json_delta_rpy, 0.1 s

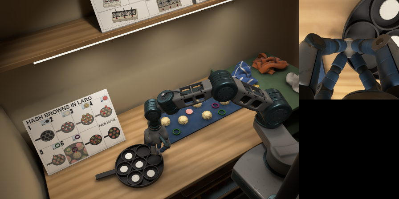R 425 397 80, -1 -1 -100, 71 71 -1, 17, tips 0 -19 157, 18 0 157, 0 18 157, -18 0 157. Base. Camera -227 685 1024, 69 -30 -66, -47 -88 -9

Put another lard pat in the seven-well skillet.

{"arm": {"position": {"x": -0.7, "y": 5.7, "z": -3.1}, "grip": 0.02}}
